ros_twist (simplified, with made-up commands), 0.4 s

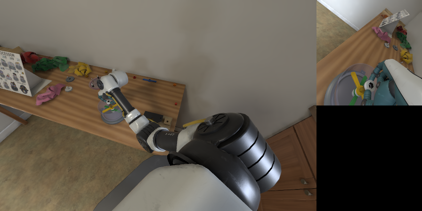R 582 -146 118, -1 5 -100, 86 51 1, 11, tips 17 28 106, 18 65 108, 6 45 64, -10 42 58, -22 41 52. Base. Head -43 53. Camera 46 -53 691, 44 -41 -80, -68 -73 0

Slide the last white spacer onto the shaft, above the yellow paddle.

twist: {linear: {x: 0.007, y: -0.003, z: -0.009}, angular: {x: 0.00, y: 0.00, z: 0.00}}
gripper: {position: 0.000}
thumb: {thumb_x: 0.000, thumb_y: 0.000, thumb_z: 0.000}
index: {index_x: 0.000, index_y: 0.000, index_z: 0.000}
middle: {middle_x: 0.000, middle_y: 0.000, middle_z: 0.000}
ring: {ring_x: 0.000, ring_y: 0.000, ring_z: 0.000}
little: {little_x: 0.000, little_y: 0.000, little_z: 0.000}
cmd_vel: {linear: {x: 0.000, y: 0.000}, angular: {z: 0.000}}
head: {pan: 0.00, tilt: 0.00}
